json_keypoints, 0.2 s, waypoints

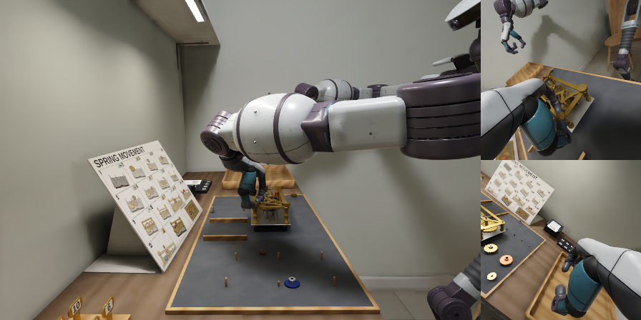R 640 -471 210, 0 0 -100, 100 9 0, 18, tips 24 31 133, 26 85 135, 9 54 93. L 786 42 87, 0 -1 -100, 45 89 -1, 7, tips 28 -39 132, 29 -77 135, 9 -56 78. Base. Camera 794 851 357, 3 -99 -16, -100 -2 -3
{"right": {"points": [639.9, -470.7, 330.0, 620.6, -472.6, 210.1, 658.5, -469.0, 210.0], "thumb": [23.8, 31.0, 133.2], "index": [25.5, 85.0, 135.0], "middle": [8.9, 53.9, 92.6]}, "left": {"points": [785.7, 43.2, 206.5, 791.4, 53.7, 86.4, 779.6, 29.9, 86.7], "thumb": [28.3, -39.2, 132.0], "index": [29.5, -76.7, 135.2], "middle": [8.8, -55.7, 78.1]}, "base": [0.0, 0.0, 0.000]}

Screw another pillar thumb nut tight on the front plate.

{"right": {"points": [639.3, -469.9, 331.3, 619.9, -471.8, 211.3, 658.3, -468.2, 211.3], "thumb": [23.9, 30.8, 133.3], "index": [24.7, 85.6, 135.0], "middle": [8.9, 54.1, 92.2]}, "left": {"points": [783.5, 44.2, 205.6, 788.1, 52.8, 85.6, 779.0, 35.0, 85.7], "thumb": [28.1, -57.6, 123.6], "index": [30.4, -57.3, 124.5], "middle": [8.8, -55.7, 78.0]}, "base": [0.1, -0.1, 0.000]}
